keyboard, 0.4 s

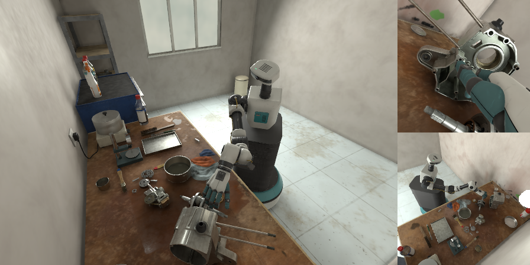R 56 692 481, -14 95 -27, -45 -31 -84, 0, tips 64 96 80, 23 80 105, 5 84 111, -13 78 106, -31 69 92. Camera 786, -2 56 83, 100 4 0

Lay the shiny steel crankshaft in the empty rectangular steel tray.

> d5 f50 s32
